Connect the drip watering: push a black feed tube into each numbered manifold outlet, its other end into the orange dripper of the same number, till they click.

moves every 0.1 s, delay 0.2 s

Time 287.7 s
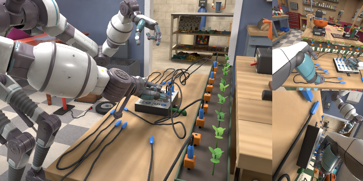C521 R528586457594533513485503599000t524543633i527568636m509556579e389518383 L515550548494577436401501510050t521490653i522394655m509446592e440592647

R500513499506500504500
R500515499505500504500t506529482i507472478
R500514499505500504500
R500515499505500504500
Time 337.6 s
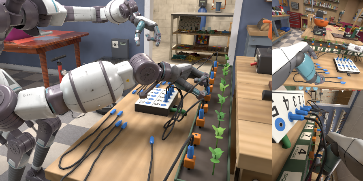C521 R561573440585544472540479589018t525531635i525585635m509554592e398575408 L514551548495576435400501510050t521491653i521394654m508446593e434526686

R473482501501501501500i500499501
R466481495506503504500 L499500500
R462485487511505508500i500499500
R464491482514506510500
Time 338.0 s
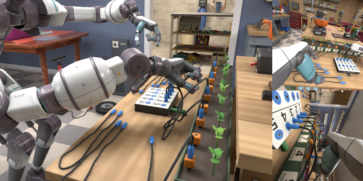C521 R553567441585545472541478589016t524532634i525584635m509554593e393577404 L514551548494576435400501510050t521491653i521394654m508446593e434526686

R469496480515506511500
R473499481516506511500
R475499482516507511500
R477499483515507511500
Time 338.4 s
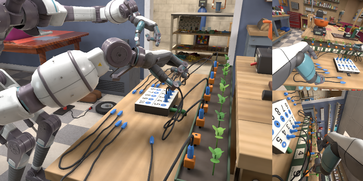C521 R538564435576560475552469580016t524532634i526583635m509554593e383577398 L514551548495576435400501510050t521491653i521394654m508446593e434526686

R478499484515506511500
R478501484515506511500
R479500485514507510500
R480500485514507510500
